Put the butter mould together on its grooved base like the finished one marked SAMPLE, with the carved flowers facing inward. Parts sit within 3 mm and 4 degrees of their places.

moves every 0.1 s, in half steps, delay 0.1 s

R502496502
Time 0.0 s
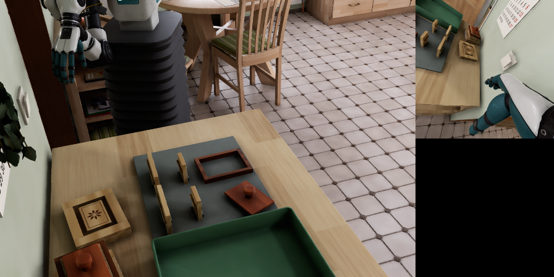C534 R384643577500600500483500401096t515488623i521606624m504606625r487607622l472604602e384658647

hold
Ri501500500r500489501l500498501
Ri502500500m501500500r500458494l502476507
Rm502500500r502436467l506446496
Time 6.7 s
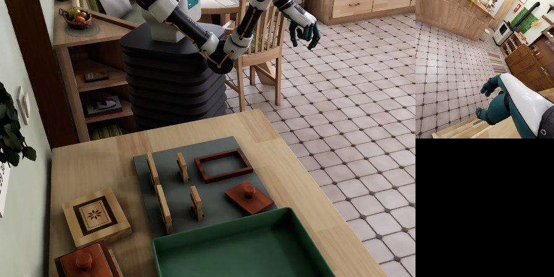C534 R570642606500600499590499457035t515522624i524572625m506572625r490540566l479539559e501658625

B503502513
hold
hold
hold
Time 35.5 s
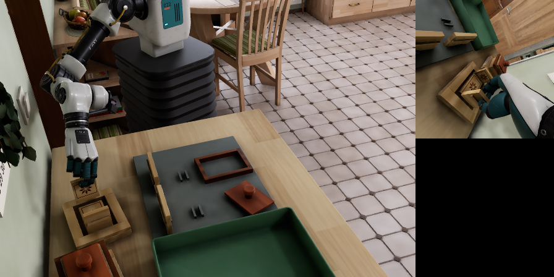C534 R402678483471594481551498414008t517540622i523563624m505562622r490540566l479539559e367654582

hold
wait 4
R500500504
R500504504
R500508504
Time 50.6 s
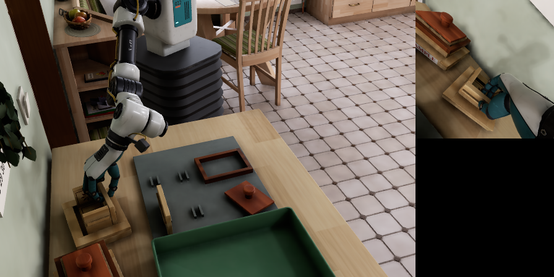C534 R418684474499600500415499447013t516537622i522567624m504565622r490540566l479539559e422657564

R518446502498502498500m502507503
R540444498496506498500t499489501i501502501m502503502
R576454492494514497500t500494501m501500501
R603472487489518493500t500497501m501500501
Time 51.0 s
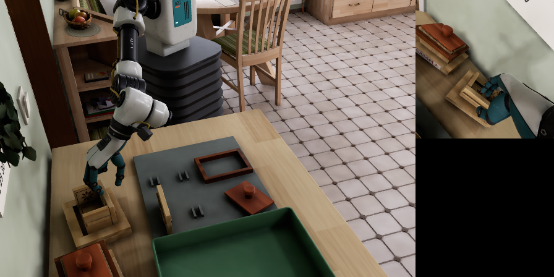C534 R423675474500600498414499450033t515524623i523573625m506571625r490540566l479539559e425654562

R619486485481520490500
R615494486475520489500
R600500491468518485500
R580506493466514486500i501501500
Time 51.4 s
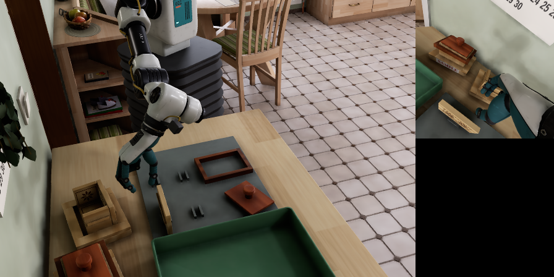C534 R445673469505599485407499462035t515522624i523571625m506572625r490540566l479539559e444649561

R552512498472508487500
R530514501481506492500
R512508503489502495500
hold
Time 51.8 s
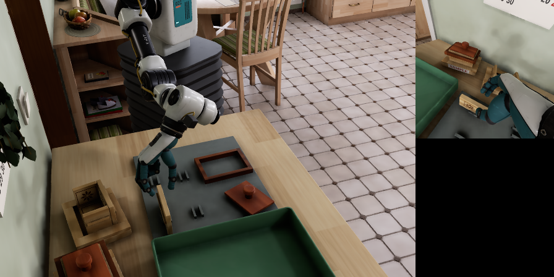C534 R455676468511594468405500468035t515522624i524572625m506572625r490540566l479539559e449652565

R500496502
hold
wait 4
R500508504
R500522504
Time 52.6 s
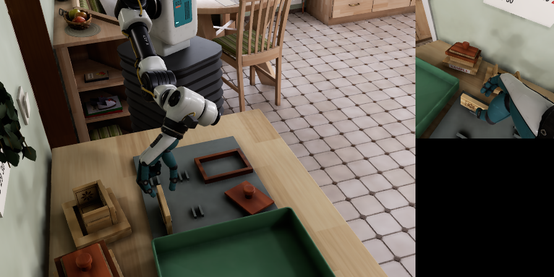C534 R455677467511594467405500468035t515522624i524572625m506572625r490540566l479539559e449653566

R500538504
R500542504
R500536504
R500524504
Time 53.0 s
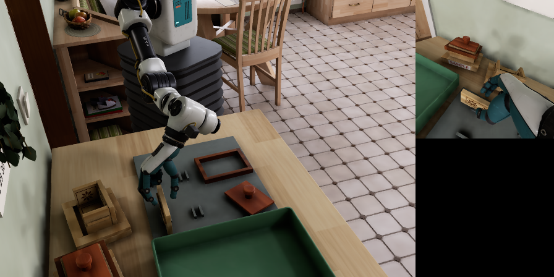C534 R455685468511594467405500468035t515522624i524572625m506572625r490540566l479539559e448656567

R500510504500500500500
R500502504
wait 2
Rt500504501i498498501m498497501
Rt501511499i499495499m498495499
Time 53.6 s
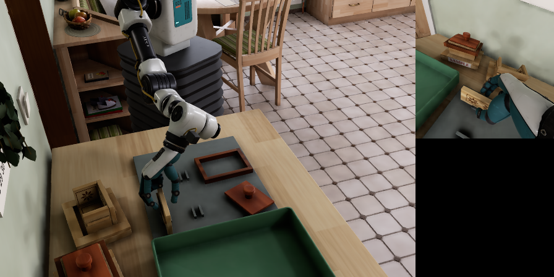C534 R455687468511594467405500468035t515522624i524572625m506572626r490540566l479539559e448656567

Rm499495498
Rt501511498i500495499m499495498
Rt501511498i499495499m499495498
Rt501510497i499495498m499495498
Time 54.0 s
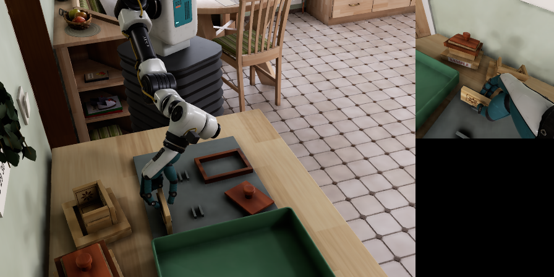C534 R455687468511594467405500468018t516534623i523567624m504566624r490540566l479539559e448656567

Rt502510497i499495498m500495498
Rt502510497i500495499m501495498
Rt501510496i500495498
Rt500511496
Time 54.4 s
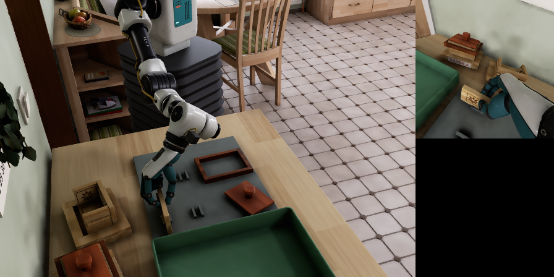C534 R455687468511594467405500468009t517539622i522563623m504564623r490540566l479539559e448656567

hold
hold
R500478502
R496460502502500500500
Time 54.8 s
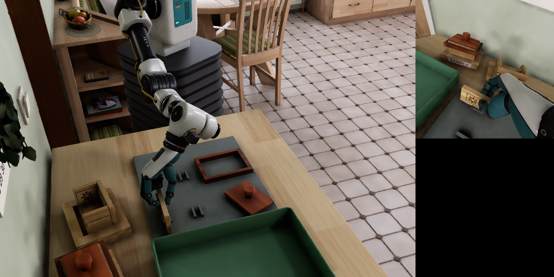C534 R455687468511594467405500468009t517540622i523563623m504564623r490540566l479539559e448656567

R482440500506498503500
R462432500511496505500
R433424495515492508500
R411424493519490508500
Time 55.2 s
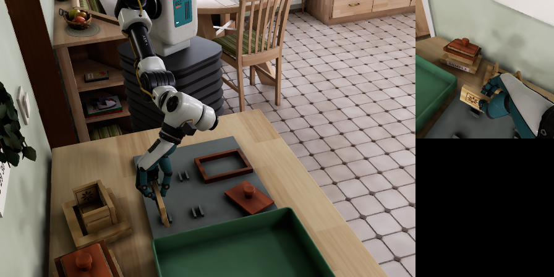C534 R452678467510595471406500466009t517540622i523564623m504564623r490540566l479539559e447653565

R395428493515488508500
R389438496511488505500
R385450496502486504500
R381460495496486500500
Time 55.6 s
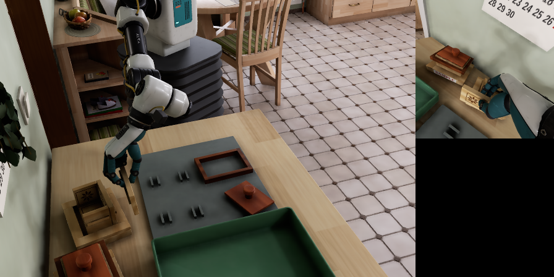C534 R433665466507598482409499459009t517541622i523564623m504564623r490540566l479539559e436648559

R379474497488486499500
R381482497483488496500
R400494501479490494500
R422502504477492490500
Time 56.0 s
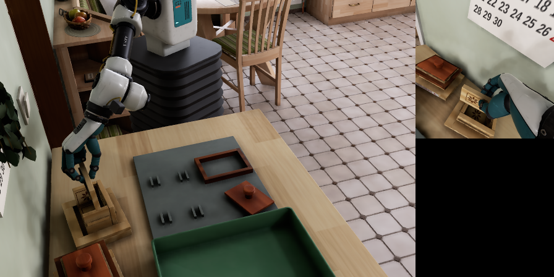C534 R407660464510596475413496451009t517541622i523564623m504564623r490540566l479539559e404649562

R453512509479496492500
R471516509485498494500
R487522507491500495500
R492520505496500496500
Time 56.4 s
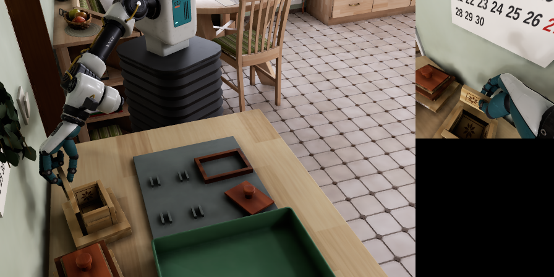C534 R398663465515592465414494449009t517541622i523564623m504564623r490540566l479539559e387647568

R496514502
hold
hold
hold
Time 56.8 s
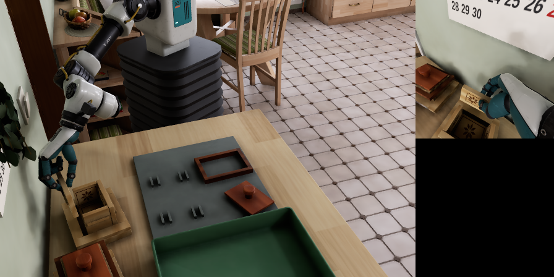C534 R397666465516591463414495449009t517541622i523564623m504564623r490540566l479539559e383646570

hold
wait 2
R502518504498502504500
R504540504499504506500
R505552506499504506500
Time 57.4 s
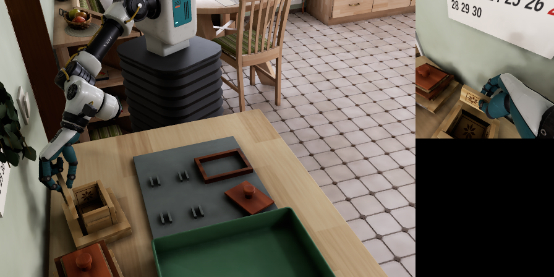C534 R397669465515592463414493449009t517541622i523564623m504564623r490540566l479539559e384646570

R505540506
R507528507498502504500
R513520509
R515516510
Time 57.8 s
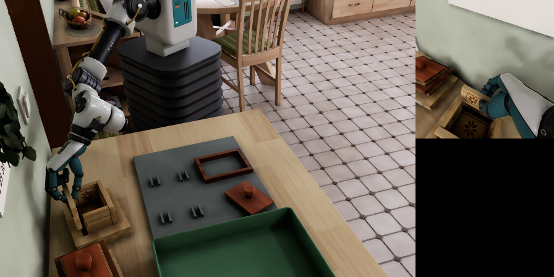C534 R398677466511592462413490451009t517541622i523564623m504564623r490540566l479539559e388653572

R515512510
R509512509
R503512506
R500514504
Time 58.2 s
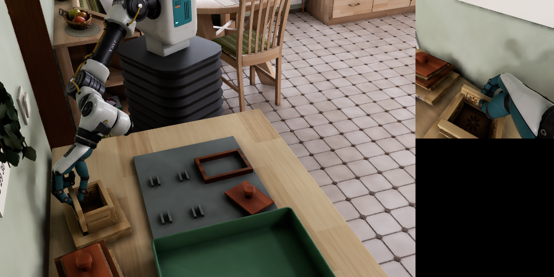C534 R400680467511592462413490451009t517541622i523564623m504564624r490540566l479539559e390656573

R500510504
R499504506
R497498508
R497496510
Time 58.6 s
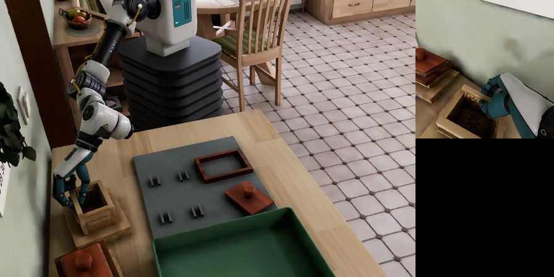C534 R400683467511592462413490451009t517541622i523564623m504564624r490540566l479539559e389657574

R497496508502500500500
R498500504504500500500
R500500500506500501500
R502502500506500503500
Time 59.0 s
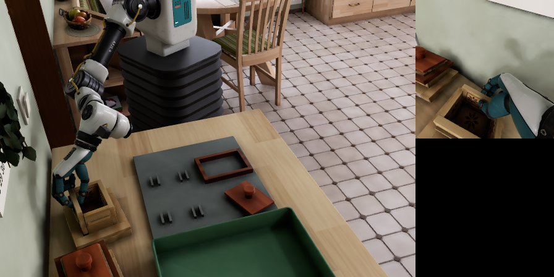C534 R400683468511592463413491451009t517541622i523564623m505564624r490540566l479539559e388656574

R504502498507500505500
R504502498506500503500
R504500498
R502498502502500502500
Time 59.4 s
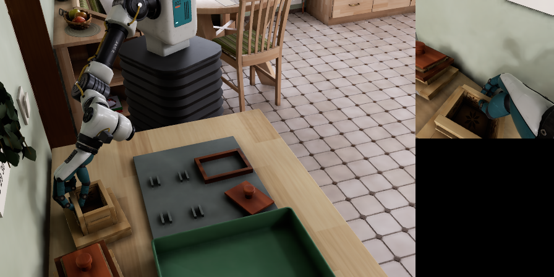C534 R400685467509594468414491451009t517541622i523564623m505564624r490540566l479539559e394658572

hold
R500496504
hold
hold
Rt500505498i500497499m500497499
